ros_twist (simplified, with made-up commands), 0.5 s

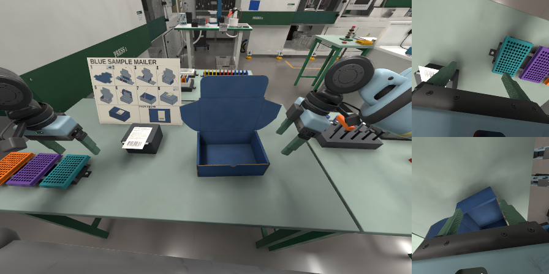R 506 -210 144, -4 25 -97, -99 13 7, 84. L 427 427 125, 6 -1 -100, -6 100 -1, 103. Base. Head 5 46. Camera 195 7 460, 69 6 -72, 9 -100 0

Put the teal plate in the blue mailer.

right_twist: {linear: {x: 0.000, y: 0.000, z: 0.000}, angular: {x: 0.00, y: 0.00, z: 0.00}}
right_gripper: {position: 0.084}
left_twist: {linear: {x: -0.037, y: 0.162, z: -0.009}, angular: {x: -0.02, y: 0.09, z: -0.03}}
left_gripper: {position: 0.103}
cmd_vel: {linear: {x: 0.000, y: 0.000}, angular: {z: 0.000}}
head: {pan: 0.00, tilt: 0.00}
